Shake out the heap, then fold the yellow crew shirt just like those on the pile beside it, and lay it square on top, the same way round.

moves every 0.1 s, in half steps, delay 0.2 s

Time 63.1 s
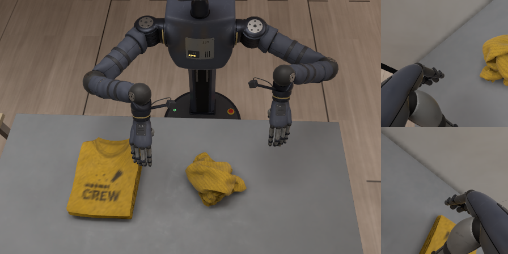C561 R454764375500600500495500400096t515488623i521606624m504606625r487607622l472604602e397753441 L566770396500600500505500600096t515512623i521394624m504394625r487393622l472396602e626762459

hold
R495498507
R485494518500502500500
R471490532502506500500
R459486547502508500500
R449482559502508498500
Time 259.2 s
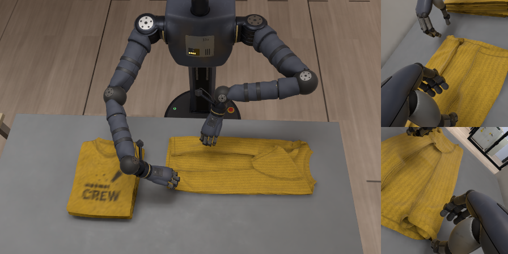C561 R464824367508600499600492496043t515518624i521575625m504576625r487575622l473578610e412775439 L506816414502600504550496586043t515482624i521424625m504424625r488423622l472421610e599750435

R502508500 L450504509500538502500
R500506500500500500500 L452504509500538500500
R500506500 L452506507500536500500
R500508500 L451508507500536500500
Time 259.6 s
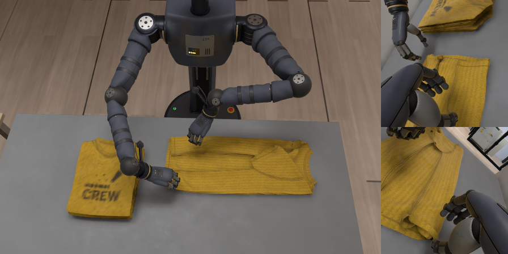C561 R464826367509600500599491495043t515518624i521575625m504576625r487575622l473578610e413775439 L495817416503600503573496568043t515482624i521424625m504424625r488423622l472421610e592750432

R500508500 L451512507500538500500
R500506500 L451516507500538498500
R500506500 L452520507500538498500e454496485
R500506500 L452522507500538498500e451502487
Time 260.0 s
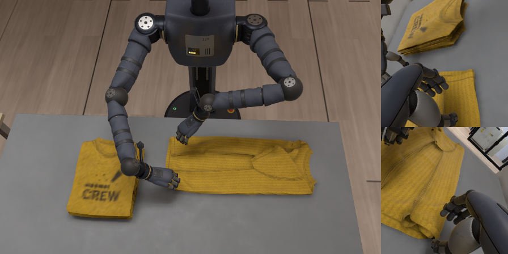C561 R464828367509600500600491496043t515518624i521575625m504576625r487575622l473578610e414776439 L484819418505600502589495545043t515482624i521424625m504424625r488423622l472421610e584750429

R500506500 L451524507500536498500
R500506500 L452528507502536498500
R500504498 L457524506500534498500
R502506500 L465524505500528500500
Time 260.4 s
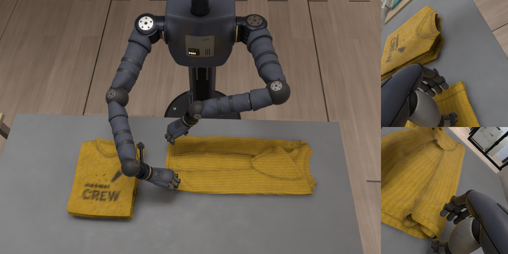C561 R464829367509600500600491496043t515518624i521575625m504576625r487575622l473578610e414777439 L474825419507600501598493517043t515482624i521424625m504424625r488423622l472421610e572752426

L473518504500522500500
L481512503500516500500
R500500500
L498502500
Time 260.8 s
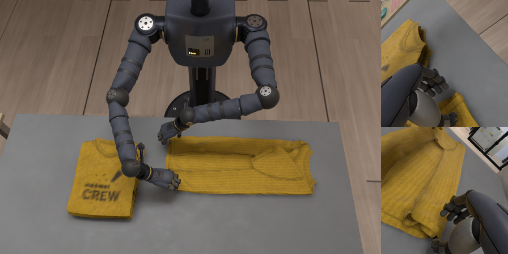C561 R465830367509600500599491496043t515518624i521575625m504576625r487575622l473578610e414778439 L466829420508600500600492497043t515482624i521424625m504424625r488423622l472421610e563757424

hold
hold
R500512502 L500512500
R500524502 L502524500
R500530502 L502528500500500498500
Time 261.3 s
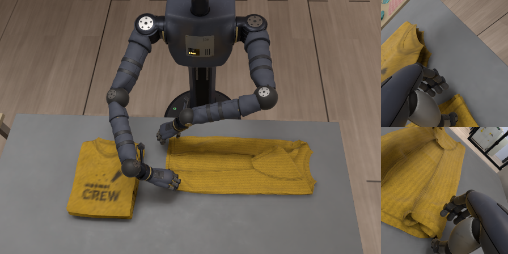C561 R465830367509600500599491496043t515518624i521575625m504576625r487575622l473578610e414778439 L466830421508600500600492496043t515482624i521424625m504424625r488423622l472421610e562759424

R502528502 L500528500e492510501
R502528502 L500528502e494510501
R500526502 L500526502e496514501
R500516502 L500516500e496506499
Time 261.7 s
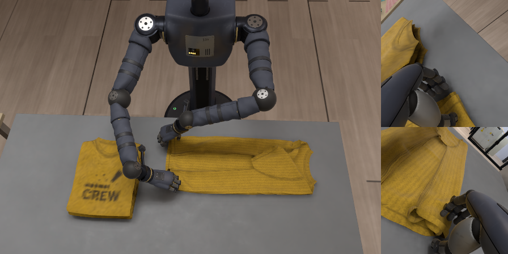C561 R465836367509600500599491495043t515518624i521575625m504576625r487575622l473578610e416780439 L466836420509600500599491496043t515482624i521424625m504424625r488423622l472421610e561761425

R500506500
hold
Li500499501
hold
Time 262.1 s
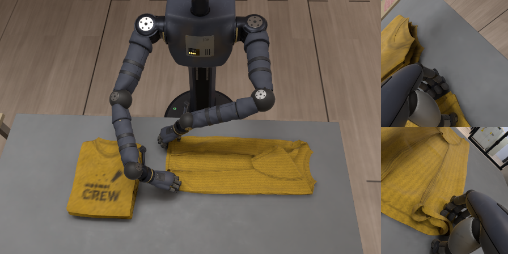C561 R465839367509600500600491496043t515518624i521575625m504576625r487575622l473578610e416782440 L466839421509600500600491496044t515483624i521424625m504424625r488423622l472421610e560763425

Rt499503500i499498500m500497500r500496499l500499500 Lt500495500i500502501m500503501r500504500l500502500
Rt500505500i500496500m500496500r500494499l500497500 L502504498500500500500t500494500i500505500m500504500r500505500l500504500
R500506500m500496500r500494500 L504504499i500506500m500505500r500505500
R502506498t500505500i500496500m500496500r500495500l500497500 L506504499500500500500t500495500i500507500m500505500r500506500l501504500
R504506499t500505500i500496500m500496500r500496500l500497500 Lt500496500i500506500m500505500r500506500l501504500
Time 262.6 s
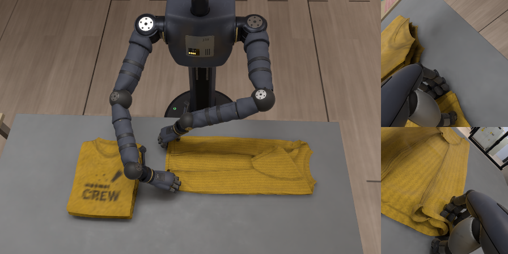C561 R465839367509600500600491496039t515519624i521573625m504573625r487571621l473576610e416782440 L466839421508600500600492496037t515479624i521427626m504427625r488427622l472424610e560763425

R504506501i500496500m500496500r500495500l500496500 L504502499t500496500i500506500m500505500r500506500l500504500
R504506501t500505500i500496500m500496500r500495500 L504502499500500500500t500495500i500507500m500505500r500506500l500504500
R502506500502500502500t500505500i500496500m500496500r500495500l500496500 L504502499t500495500i500507500m500505500r500506500l500505500
R504506501t500505500i500496500m500496500r500495500l500495500 L504502501t500495500i500507500m500505500r500506500l500505500
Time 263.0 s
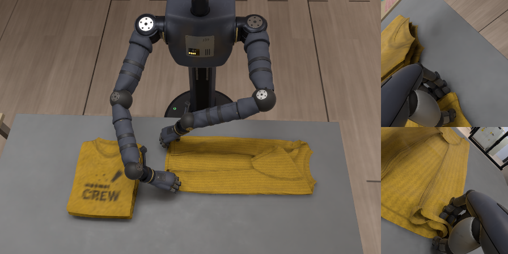C561 R465839367509600500600491496031t515523625i521569625m504568625r487565621l473572610e417782439 L466839421508600500600492496027t515475625i521434626m504433625r488434622l472429610e561763425

Rt500505500i500496500m500496500r500495500 L504502499t500494500i500507499m500505500r500506500l500506500
R502506500t500505499i500496500m500496500r500495500l500494500 L504502499500500502500t501494500i500507499m500505500r500506500l500506500
R502506500t500506499i500496500m500496500r500495500l500494500 Lt500494500i500507500m500505500r500506500l500506500
R502506500t500505500i500495500m500496500r500495500l500494500 L502502500t500493500m500506500r500506500l500506500
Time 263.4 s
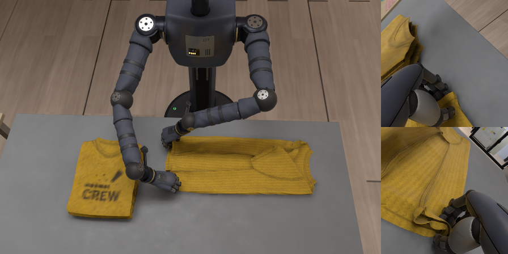C561 R466839367508600500600492496022t515528625i521564625m504564625r487559622l473567610e417782439 L467839420508600499600492496015t515470625i521442626m504439625r488441622l472435610e562763425

R502504500i500495500m500496500r500495500l500494500 Lt500492499i500507499m500506499r500506499l500506500
R502504500500500502500t499503500i500495500m500496500r500495500l500494500 L504504499t501491499i500508498m500506499r500506499l500506500
R500506500t499505500i500495500m500496500r500495500l500494500 Lt501494499m500506499r500506500l500506500
Rt500506500i500494500m500495500r500495500l500494499 Lt500496499m500506500r500504500l500506499
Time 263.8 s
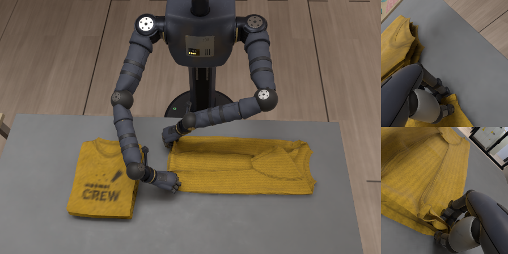C561 R467839367508600500600492496013t516532625i521560626m504560625r487553622l472559610e418782439 L468839420507600499600493496006t514466625i521448626m504444626r488448622l472443610e563763425

Rt500506500i500494500m500495500r500496500l500494499 Li499503499m500506500l500506499
Rt500507499i500493499m500495500l500494500 L500504500m500507499
Rt500508499m500494500 Lt501484495i499508497m500503497
Ri499497499m500494500 Lt503472490i498514494m501506496
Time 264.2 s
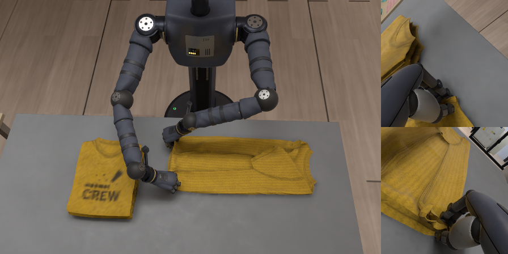C561 R467839367508600500600492496006t515535625i521556627m504556626r487548622l472552609e418782439 L468839420507600499600493496003t514467626i521449626m504449627r488453622l472450609e563763425

Rt500504499m500496499 Lt505463483i498519491m501508494
Rt501516495i499491497m501495497
Rt502527489i499484494m501492496 Lt505466484
Rt504536483i498480492m501490495 Lm501508496
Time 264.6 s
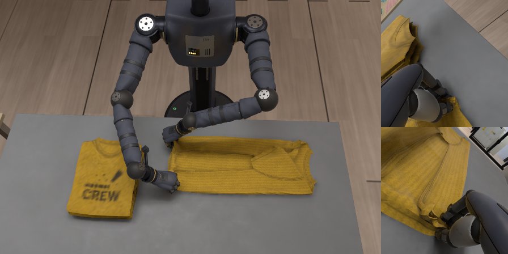C561 R467838367508600500600492496003t515536626i521554626m503553626r487547622l472549610e418782439 L468839421507600499600493496000t514463625i519448626m504450625r488453622l472451609e563763425

hold
hold
hold
Rm501490495
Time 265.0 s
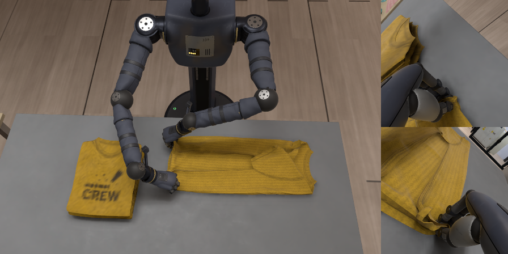C561 R467839367508600500600492496000t516539625i524551626m503552626r487547622l472549610e418782439 L468839420507600499600493496000t515462625i521448626m504449625r488453622l472451609e563763425

hold
Rt503534484
hold
L500502500
R500502502t503534483i495481491 L500498500
R498498502502500502500m502490495 L500494500502500502500
R496492501i495480491 L498486500
R496484499499500504500 L496480499499500504500
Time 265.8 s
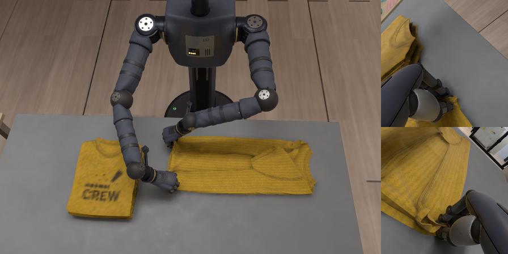C561 R467838367507600500600493496000t515540625i522552626m503552625r487547622l472549610e418782439 L468838421507600499600493496000t515462625i521448626m504449625r488453622l472451609e563763425

R492476499499500504500 L490476499499500504500
R488474500499500504500e486476498 L488474500499500504500
R484474502e484480500 L484476502
R482474501501500504500 L482476501501500504500
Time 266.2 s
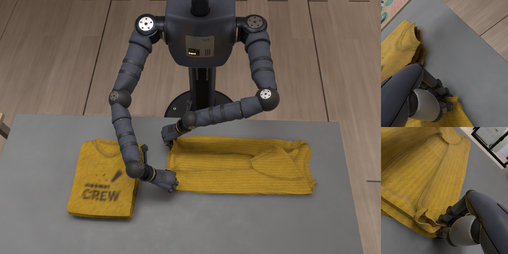C561 R465835367505600500600495495000t515540625i523552626m503552625r487547622l472549610e416780439 L467834420504600500600496496000t515462625i521448626m504449625r488453622l472451609e564762425

R476476501 L475476503501500504500
R472476500499500504500 L471476502499500504500
R469478502 L469478502499500504500
R469476502502500502500 L469478504
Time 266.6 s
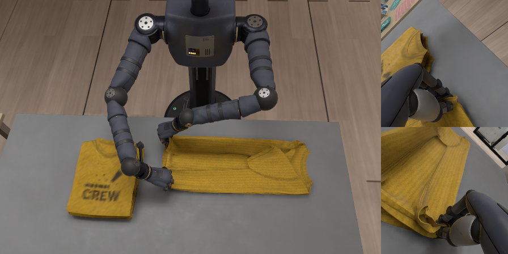C561 R460829367502600500600498495000t515540625i523552626m503552625r487547622l472549610e413776439 L462829421502600500600498496000t515462625i521448626m504449625r488453622l472451609e562760424

R472476500 L471476504
R474476498 L473476502
R476480501 L476480501
R478482501 L477482503
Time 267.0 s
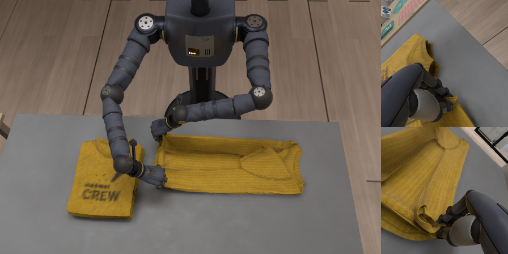C561 R454824367500600501600500496000t515540625i523552626m503551625r487547622l472549610e410773440 L455824421500600500600500496000t515462625i521448626m504449625r488453622l472451609e557758424

R484486500 L486486502
R490490501 L492492501
L496496499
hold
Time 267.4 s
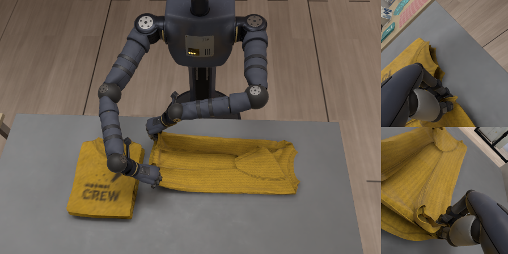C561 R450820367501600501600499495000t515540625i523552626m503551625r487547622l472549610e407771440 L451820422500600500600500496000t515462625i521448626m504449625r488453622l472451609e553757424

hold
hold
R500500500
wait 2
R502492500 L502492500
R506482501 L506482501e508482499
R512470500 L512472502
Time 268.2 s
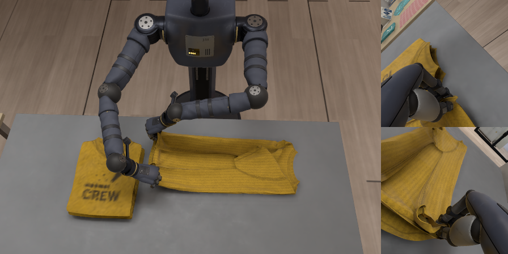C561 R449820367500600501600500495000t515540625i523552626m503551625r487547622l472549610e407771441 L451820422500600500600500496000t515462625i521448626m504449625r488453622l472451609e552757424

R516462500 L516462500
R522454499498502500500e499474494 L522454499500498500500
R529450498 L528448500
R530448500 L532448501
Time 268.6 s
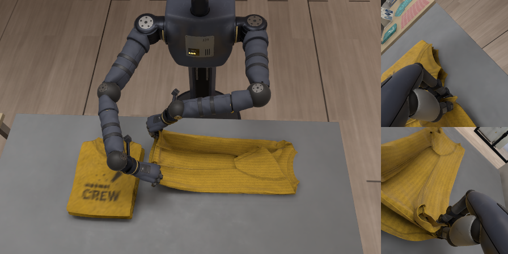C561 R452814367500600501600500495000t515540625i523552626m503551625r487547622l472549610e407769440 L453814422500600500600500496000t515462625i521448626m504449625r488453622l472451609e555753424

R534448501 L535448499500498500500
R539448497500502500500 L538450499
R541450498 L540448500502498500500e541470508
R544448500500502500500 L545448498e543470510
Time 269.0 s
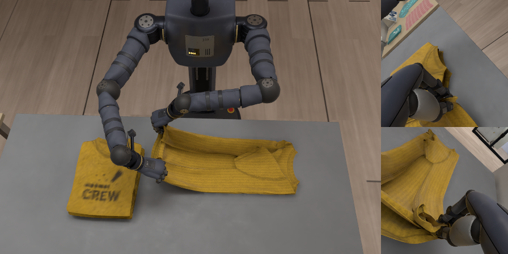C561 R458803367501600500600499494000t515540625i523552626m503551625r487547622l472549610e409763438 L460803421500600500600500497000t515462625i521448626m504449625r488453622l472451609e563746425

R551448499500504500500 L549448499500498500500
R553450497 L553452499
R557452498500502500500 L557454498500498498500
R559460498500502500500 L559458496500496498500
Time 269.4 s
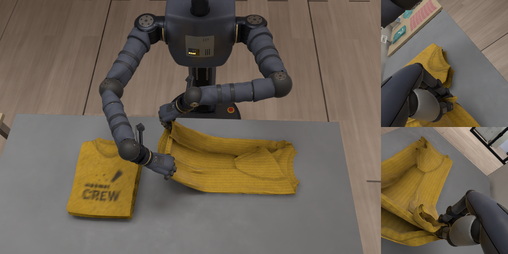C561 R468792367500600500600500492000t515540625i523552626m503551625r487547622l472549610e414758436 L470791421500600500600500499000t515462625i521448626m504449625r488453622l472451609e573740427

R559466498500504500500e538472487 L559466498
R559470498 L559470498500498500500
R561472499500502500500 L561474499
R565476499500502500500 L563476497502498500500e555494528
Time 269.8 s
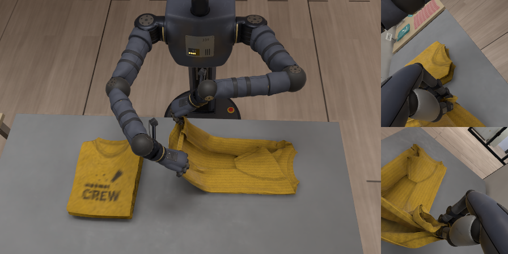C561 R481783366500600501600500490000t515540625i523552626m503552625r487547622l472549610e422752433 L483782420500600500600500501000t515462625i521448626m504449625r488453622l472451609e585737431

R565478497498504500500 L565480497502496500500
R561484499 L561484499
R553486497 L553488499500498498500
R541492498500502500500 L541492498
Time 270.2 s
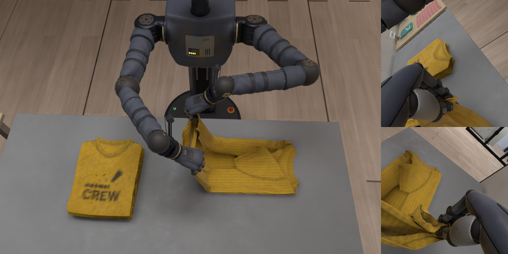C561 R495777365500600501599500488000t515540625i523552626m503552625r487547622l472549610e433748431 L497777419499600500600501503000t515462625i521448626m504449625r488453622l472451609e598737437

R528496500 L529496498
R514498500 L514498500
hold
R498500500
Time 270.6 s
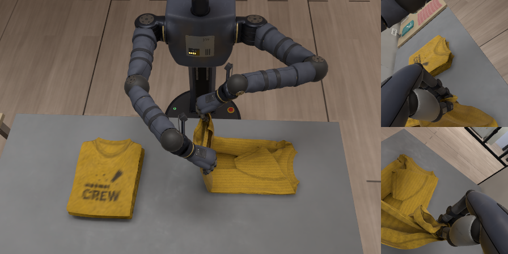C561 R505775365500600501599500487000t515540625i523552626m503552625r487547622l472549610e441746430 L506775419500600500600500504000t515462625i521448626m504449625r488453622l472451609e605738441

hold
hold
hold
hold
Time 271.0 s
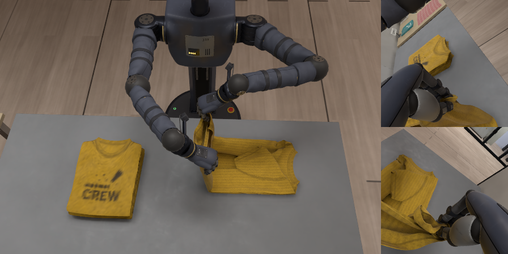C561 R505775365500600500599500487000t515540625i523552626m503552625r487547622l472549610e442746430 L507775419500600500600500504000t515462625i521448626m504449625r488453622l472451609e605738442

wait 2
R502500500 L502500500500498500500
R510500499500504498500 L510500499500496500500
R522500499500510498500 L522500501500494500500
R538500499498516498500 L538500499500490500500
R551500499499520496500e508496501 L551500499500486500500e541500536
R555500500499524496500 L555500500500484500500e543500540
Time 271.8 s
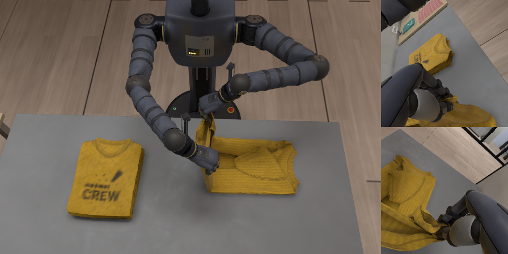C561 R507775365501600501599499483000t515540625i523552626m503552625r487547622l472549610e442746430 L509775419500600500600500507000t515462625i521448626m504449625r488453622l472451609e608738443

R551500499499524496500 L553502499500484500500e541504540
R539500497499518496500 L540502500500488500500
R527500498499512496500 L526500500500492500500
R514500498 L512500500
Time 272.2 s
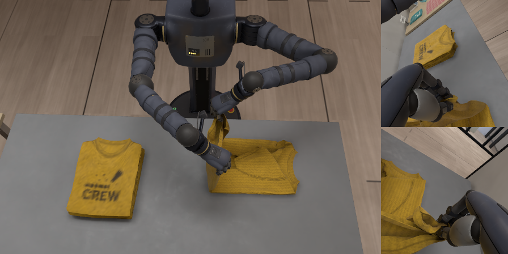C561 R519776364504600499594496467000t515540625i523552626m503552625r487547622l472549610e445746430 L521775419500600500598500518000t514462625i521448626m504449625r488453622l472451609e617739452

hold
hold
hold
hold
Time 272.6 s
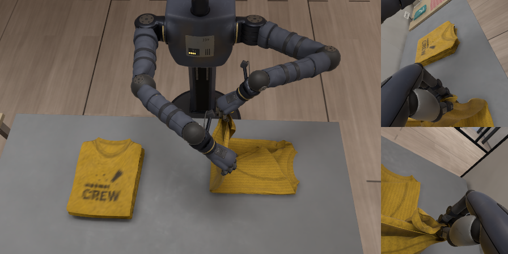C561 R523776364505600499592495462000t515540625i523552626m503552625r487547622l472549610e447746430 L524775419500600500598500522000t514462625i521448626m504449625r488453622l472451609e619740454

hold
R496500501
B500500501
R496500499500502500500 L498500500 B500500503
L496500499 B500500504
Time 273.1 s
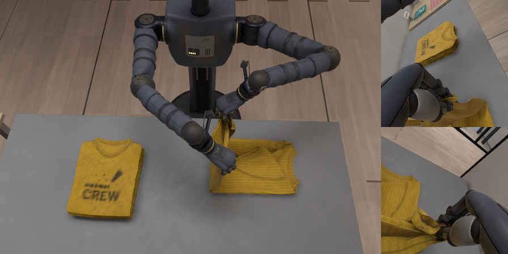C561 R522776364505600498592494462000t514540625i523552626m503552625r487547622l472549610e447746430 L524775419500600500598500522000t514462625i521448626m504449625r488453622l472451609e619740454

R496500499 B500500506
R492500499 L496498499500502500500 B500500507
R490498501500502500500 L492498499 B500500507
R486498500500504500500 L488500498500502500500 B500500508
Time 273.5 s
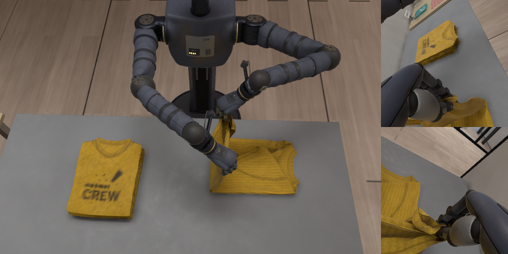C561 R524776364505600498593494462000t514540625i523552626m503552625r487547622l472549610e447746429 L525775419500600500597500523000t514462625i521448626m504449625r488453622l472451609e620740455

R480500497 L488500498500504500500 B500500510
R480500497500502500500 L488500498 B500500511
R480500497500504500500 L486500498498504500500 B500500511
R476500497500504500500 L484500498498504500500 B500500512
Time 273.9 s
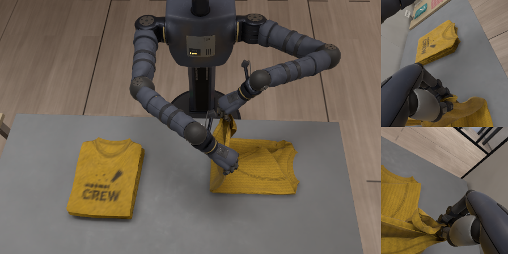C561 R525776364506600498593494463000t514540625i523552626m503552625r487547622l472549610e446746428 L526775419500600500597500523000t514462625i521448626m504449625r488453622l472451609e620740456

R474500496500504500500 L482498497500504500500 B500500514
R472498498500506500500 L482498495500506500500 B500500515
R470500498500506500500 L480500495500506500500 B500500515
R466500495500506500500 L478500497500506500500 B500500516
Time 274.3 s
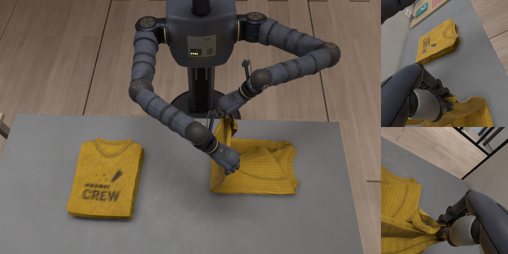C561 R526776364506600498593494464000t514540625i523552626m503552625r487547622l472549610e445747426 L526775419500600500597500524000t514462625i521448626m504449625r488453622l472451609e620739458

R466500495500506500500 L476500497500506500500 B500500517
R464500495500506500500e465494503 L477500495500506500500 B500500518
R462500495502506500500 L475500494500506500500 B500500519
R460498494502506500500 L475498494500506500500 B500500519
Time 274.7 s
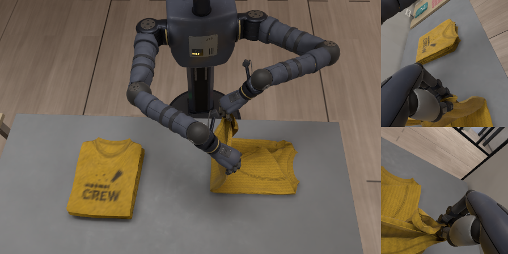C561 R527776365506600498593494464000t514540625i523552626m503552625r487547622l472549610e443747423 L527775419500600500597500524000t514462625i521448626m504449625r488453622l472451609e620739460

R458498494500508500500 L473500494500508500500 B500500520
R454500494500508500500 L471500494500508500500e477492479 B500500521
R454500494500508500500 L471500494500506500500 B500500522
R454498494500508502500 L469498494500508500500 B500500522
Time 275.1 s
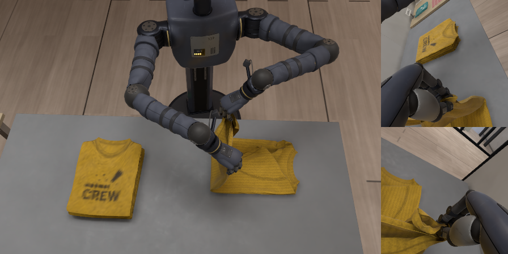C561 R528776365506600499593494464000t514540625i523552626m503552625r487547622l472549610e442747420 L528775419500600500597500524000t514462625i521448626m504449625r488453622l472451609e619739462

R452498495500508502500 L469498494500508502500 B500500522
R450500493500508500500 L467500493500508502500 B500500523
R449500493500508500500 L467500493498508500500 B500500523
R449500493500510500500e454496508 L467500493498510500500 B500500523
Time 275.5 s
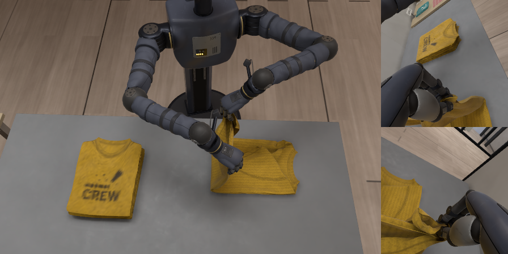C561 R528776365505600498594495465000t514540625i523552626m503552625r487547622l472549610e440748417 L528775419500600500597500525000t514462625i521448626m504449625r488453622l472451609e618738465

R449500493500510500500 L465500493500510500500 B500500524
R449498493500508500500 L465500493500508500500 B500500524
R449500493502508500500 L467500491500508500500 B500500524
R447500492502510500500 L465498491500510500500e471494476 B500500524
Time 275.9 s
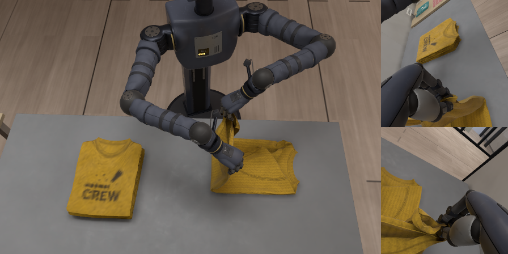C561 R529776365505600498594494465000t514540625i523552626m503552625r487547622l472549610e438748414 L528775420500600500597500525000t514462625i521448626m504449625r488453622l472451609e617738467

R445500492500510500500 L463498493500510500500 B500500525
R445498492500510500500 L463498493500510500500 B500500525
R445498492500510500500 L465500493500510500500 B500500525
R445500492500510500500e452496513 L465500491498510500500 B500500524
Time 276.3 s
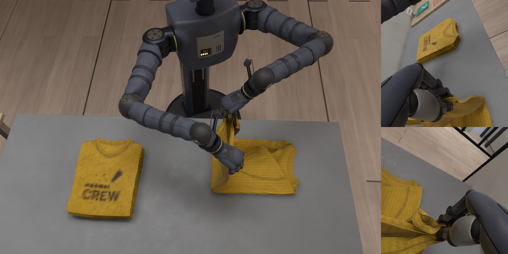C561 R529776365505600499594494465000t514541625i523551626m503552625r487547622l472549610e437749411 L529775420500600500597500526000t514462625i521448626m504449625r488453622l472451609e615737470

R445500492500510500500 L463500493500510500500 B500500524
R445498492500510500500 L463500493500508500500 B500500524
R447500492500508502500 L463500493500508500500 B500500524
R447500492500508502500 L465500493500510502500 B500500523
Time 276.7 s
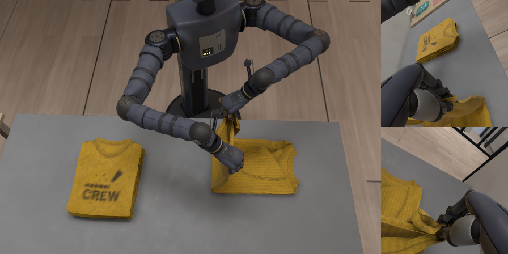C561 R529776365506600498594494465000t514541625i523551626m503552625r487547622l472549610e435749408 L528775420500600500597500525000t514462625i521448626m504449625r488453622l472451609e613738473

R447500492500510500500 L467500491500510502500e471496478 B500500523
R447500490502510500500 L465500491500508500500e473496480 B500500523
R449498493502508500500 L465498493498508500500e471498478 B500500522
R450498493500508500500 L467500493498510500500 B500500522
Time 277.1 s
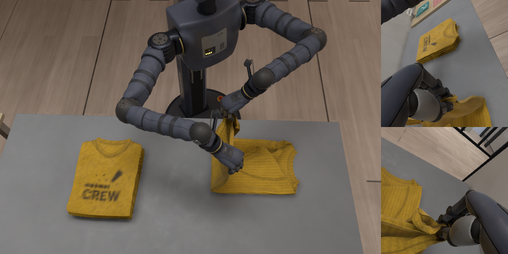C561 R529776365505600498594494465000t514541625i523551626m503552625r487547622l472549610e434750406 L529775419500600500597500526000t514462625i521448626m504449625r488453622l472451609e610738476

R450500493500510500500 L467500493500510500500 B500500521
R450500493500510500500 L469500494500508500500 B500500521
R452500493500508500500 L469500494500508500500 B500500520
R454500494500508500500 L469498494500508500500 B500500519
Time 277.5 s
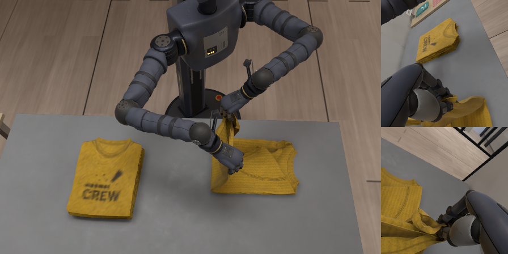C561 R529776365505600499593494465000t514541625i523551626m503552625r487547622l472549610e434750405 L528775419500600500597500525000t514462625i521448626m504449625r488453622l472451609e607738478

R454500494500508502500 L471498494500508500500 B500500518
R456498494500508502500e467494516 L471500494500508500500 B500500518
R460498494500506500500 L473500494500506500500 B500500517
R460498494500506500500 L475498494500506500500e480494487 B500500516
